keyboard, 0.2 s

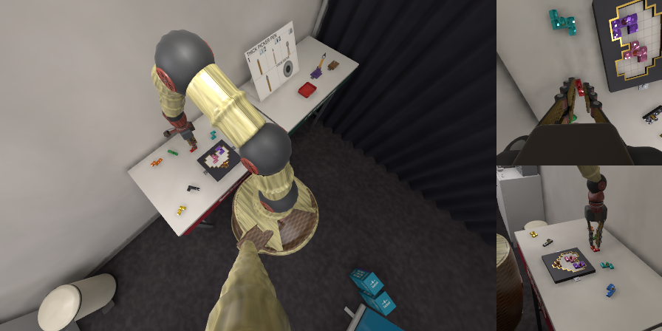R -310 838 462, 0 100 0, 52 0 -86, 17. Camera 892, 0 93 37, 100 0 0

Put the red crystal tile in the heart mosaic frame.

> a5 f7 s3 q1 z7
